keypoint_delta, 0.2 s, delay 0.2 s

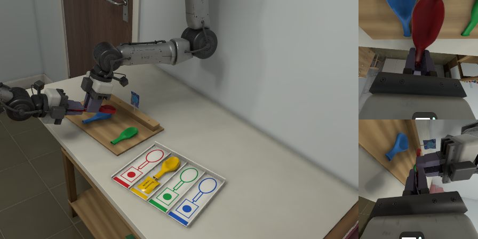R -258 573 857, 77 34 54, 27 -94 20, 6. L -221 580 882, -27 94 -19, 57 0 -82, 16. Base. Camera 1470, 6 56 83, 99 -11 0

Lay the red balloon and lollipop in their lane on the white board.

R498499499501494502498505499 L499499499490500513508500486
